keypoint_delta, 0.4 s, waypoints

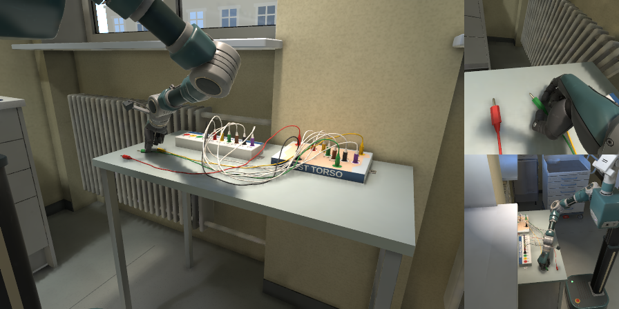R -308 333 1004, -23 97 -7, -29 0 96, 10, tips 17 29 106, 18 64 108, 7 44 74, -10 40 66, -21 39 60. Base. Camera 338, 0 32 95, 100 -1 0

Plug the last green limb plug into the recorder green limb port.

R500509500502500496499500504t500500500i500500500m500500499r500500500l501500500 B500500500
